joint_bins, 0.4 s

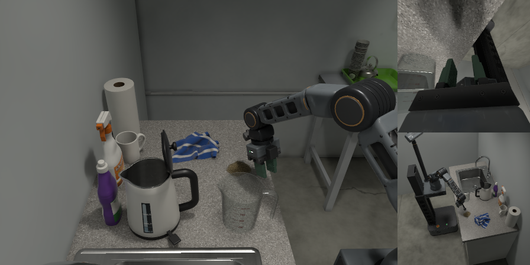R joints 56 44 85 0 71 1, 315 -388 80, -19 28 -94, -84 -55 1, 34. Torso joints 584. Camera 546 368 784, -1 -81 -59, -100 1 0

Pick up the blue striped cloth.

121 150 82 127 80 142 91 128
